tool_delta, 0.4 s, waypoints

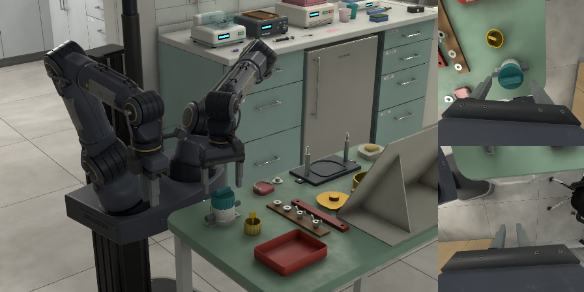R -170 714 1346, 0 100 0, 60 0 -80, 23. L -3 777 1532, 0 100 0, -93 0 -36, 82. Camera 1742, -1 40 92, 100 1 0

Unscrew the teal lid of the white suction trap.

R500500500 L500500540500500500500
